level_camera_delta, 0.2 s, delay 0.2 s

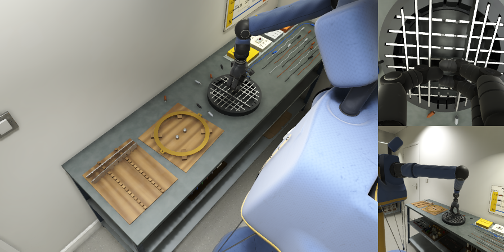R 265 1168 1188, 2 100 -1, -67 1 -74, 0, tips 0 -8 158, 15 6 160, -15 6 160. Camera 1233, 0 79 62, 100 0 0

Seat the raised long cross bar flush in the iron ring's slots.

R482500482501500501500t500495501i500504500m500504500
